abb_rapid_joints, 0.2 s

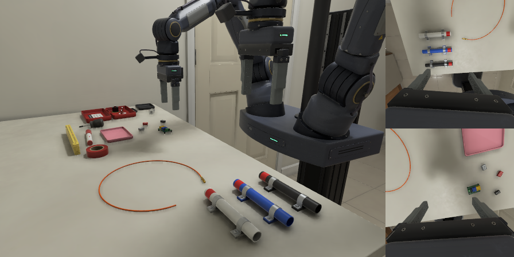R joints -30 39 -14 83 -11 66 24, 507 -76 133, 0 0 -100, 0 -100 0, 110. L joints 3 12 2 92 -21 77 1, 433 293 217, 0 0 -100, -6 -100 0, 94. Torso joints 453. Camera 751 703 305, -37 -88 -31, -92 39 -1
T_ROB_R: MoveAbsJ [-30.0,39.4,-14.2,82.9,-11.1,65.5,23.6], vmax, fine, tool0;
T_ROB_R: g_MoveTo 110.0;
T_ROB_L: MoveAbsJ [2.7,11.8,2.4,92.5,-21.1,76.6,1.1], vmax, fine, tool0;
T_ROB_L: g_MoveTo 94.3;
Set_torso [453.1];

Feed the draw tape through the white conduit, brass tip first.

T_ROB_R: MoveAbsJ [-29.9,39.5,-14.2,82.8,-11.1,65.5,23.6], vmax, fine, tool0;
T_ROB_L: MoveAbsJ [0.9,16.1,4.2,91.7,-21.9,74.6,-2.1], vmax, fine, tool0;
T_ROB_L: g_MoveTo 54.3;
